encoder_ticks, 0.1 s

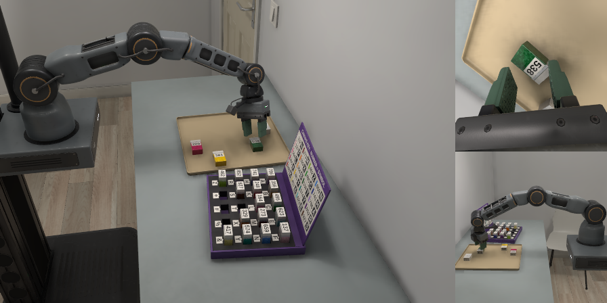R joints -2 68 50 -23 62 -34, 686 -37 57, 5 -34 -94, -73 63 -27, 43. Torso joints 525. Base. Camera 383 -1138 804, 15 79 -59, 98 -18 2
2020,2816,2616,1789,2759,1660,43,525,0,0,2048

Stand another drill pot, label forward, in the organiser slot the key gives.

2001,2852,2558,1740,2826,1590,43,525,0,0,2048
